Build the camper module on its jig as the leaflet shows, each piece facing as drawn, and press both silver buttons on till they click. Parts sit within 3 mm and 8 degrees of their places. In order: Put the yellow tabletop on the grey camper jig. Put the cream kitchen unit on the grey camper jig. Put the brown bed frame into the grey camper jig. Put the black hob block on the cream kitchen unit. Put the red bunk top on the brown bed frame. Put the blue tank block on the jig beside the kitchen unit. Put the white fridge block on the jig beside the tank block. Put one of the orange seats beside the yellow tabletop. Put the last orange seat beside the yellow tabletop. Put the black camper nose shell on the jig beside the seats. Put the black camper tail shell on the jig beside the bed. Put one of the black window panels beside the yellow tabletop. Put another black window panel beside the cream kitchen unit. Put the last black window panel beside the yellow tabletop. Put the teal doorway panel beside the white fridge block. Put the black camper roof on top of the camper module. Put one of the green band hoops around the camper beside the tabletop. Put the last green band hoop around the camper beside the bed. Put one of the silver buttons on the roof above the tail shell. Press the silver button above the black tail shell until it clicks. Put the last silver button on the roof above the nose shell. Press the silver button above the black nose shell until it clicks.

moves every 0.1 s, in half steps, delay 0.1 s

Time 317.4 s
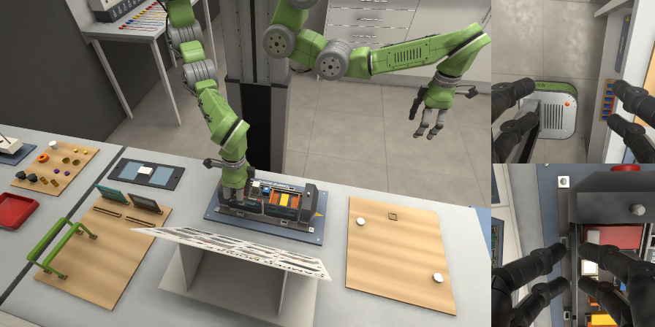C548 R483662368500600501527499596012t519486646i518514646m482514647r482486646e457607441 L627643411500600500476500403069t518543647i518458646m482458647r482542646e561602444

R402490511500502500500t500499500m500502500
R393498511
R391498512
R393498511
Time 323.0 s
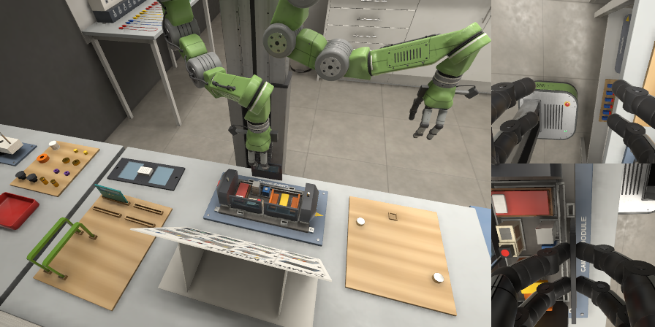C548 R509658391504600500527499596000t519493646i518508646m482508646r482492646e464610453 L627643411500600500476500403069t518543647i518458646m482458647r482542646e561602444

R571512465497500497500
R543518479
R518520494
R502514501
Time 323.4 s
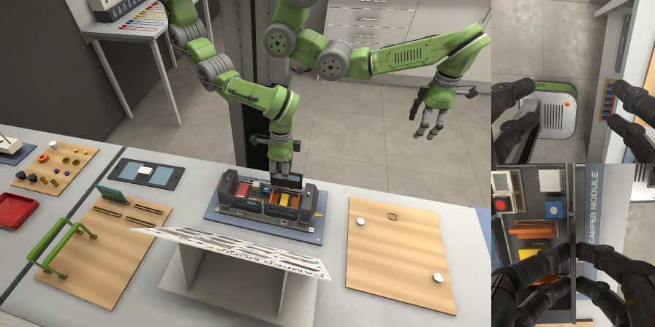C548 R519662385505600500527499596000t519493646i518508646m482508646r482492646e470609447 L627643411500600500476500403069t518543647i518458646m482458647r482542646e561602444

hold
R497500501499500497500
hold
hold
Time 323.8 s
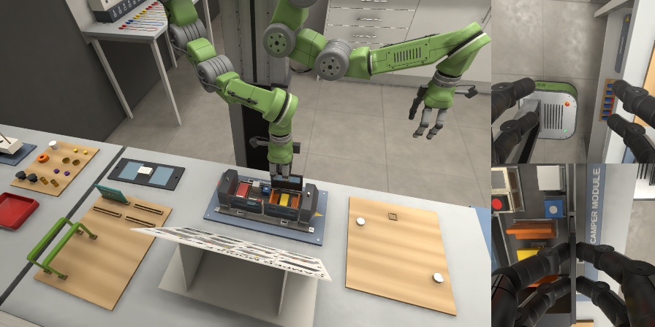C548 R519663385506600499527499596000t519493646i518508646m482508646r482492646e470610447 L627643411500600500476500403069t518543647i518458646m482458647r482542646e561602444

R499500502
R499502502
R499506502
R499508502
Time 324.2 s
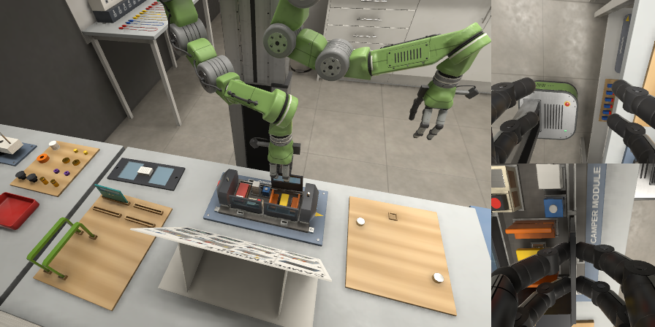C548 R519664385506600499527499596000t519493646i518508646m482508646r482492646e470610447 L627643411500600500476500403069t518543647i518458646m482458647r482542646e561602444

R497508503
R497506503
R499506502501500503500
R502508501502500505500
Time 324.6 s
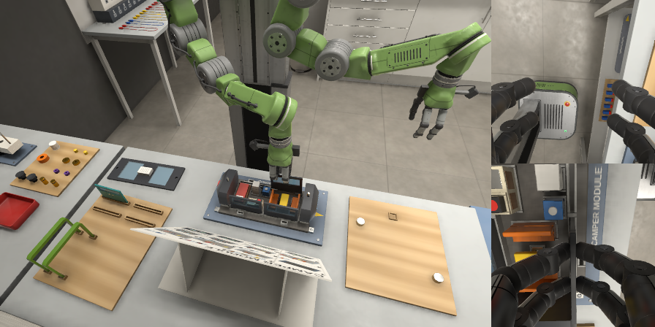C548 R519666385505600500527499596000t519493646i518508646m482508646r482492646e470611447 L627643411500600500476500403069t518543647i518458646m482458647r482542646e561602444

R504510502501500507500
R506510502501500509500
R507510503
hold
